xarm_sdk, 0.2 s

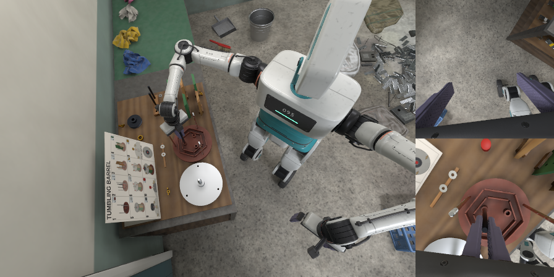R 412 -399 155, 0 -1 -100, -99 15 0, 11. L 428 311 241, 0 0 -100, 0 -100 0, 128. Base. Camera 619 81 1163, -25 -32 -91, -63 77 -10
right.set_servo_cartesian([412.2, -398.6, 154.7, 180.0, -0.4, -98.5])
right.set_gripper_position(73)
left.set_servo_cartesian([428.2, 311.1, 240.7, -180.0, 0.0, 0.0])
left.set_gripper_position(850)
base.move(0.0, 0.0, 0.0)

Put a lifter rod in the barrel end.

right.set_servo_cartesian([412.2, -398.6, 149.7, 180.0, -0.4, -98.5])
right.set_gripper_position(2)
left.set_servo_cartesian([428.1, 311.2, 240.7, -180.0, 0.0, 0.0])
base.move(-0.2, 0.1, 0.0)
